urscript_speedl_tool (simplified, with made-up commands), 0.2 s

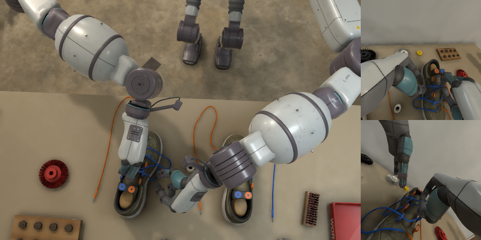R -154 909 110, -26 86 -44, -13 -48 -87, 0, tips 24 48 133, 28 65 136, 9 56 79. L -65 899 77, -61 69 39, 16 -37 91, 3, tips 21 -41 153, 24 -75 155, 9 -54 93. Base. Camera 1023, -1 96 27, 100 1 0

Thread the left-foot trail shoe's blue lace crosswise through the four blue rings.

right: speedl(in_tool([-0.013, 0.003, -0.005, 0.00, 0.00, 0.00]), a=5)
right: rq_move(255)
right: set_thumb([0.000, 0.000, 0.000])
right: set_index([0.000, 0.000, 0.000])
right: set_middle([0.000, 0.000, 0.000])
left: speedl(in_tool([0.000, 0.000, 0.000, 0.00, 0.00, 0.00]), a=5)
left: rq_move(248)
left: set_thumb([0.000, 0.000, 0.000])
left: set_index([0.000, 0.000, 0.000])
left: set_middle([0.000, 0.000, 0.000])
set_base([0.000, 0.000, 0.00])
